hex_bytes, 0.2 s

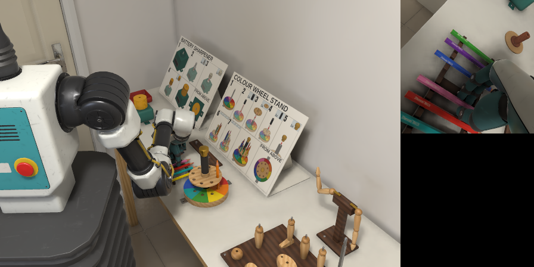R -133 927 1213, 9 98 -17, -46 19 87, 7, tips 15 36 124, 24 57 125, 7 57 126, -10 41 64, -21 39 58. Base. Camera 1746, -3 55 83, 100 5 0

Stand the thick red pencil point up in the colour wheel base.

800800800800800800FFF800800800800800800800800800800800800800800800800800800
